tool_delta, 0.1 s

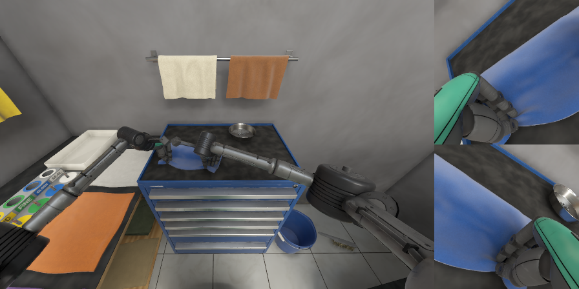R -48 453 450, -9 100 3, 18 -1 98, 0, tips 15 37 125, 21 52 126, 4 51 125, -13 51 122, -28 52 110. L -221 454 479, 9 100 -1, -20 1 -98, 1, tips 15 -36 126, 21 -52 126, 4 -53 125, -12 -53 122, -28 -53 109. Base. Head 0 36. Camera 579, 0 61 79, 100 0 0

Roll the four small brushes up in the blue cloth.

R500502503500500500500t500505498i500498499m500496500r500496500l500497500 L500498503499500500499t500498499i500505498m500505500r500505500l501503500 B500500500 E499500
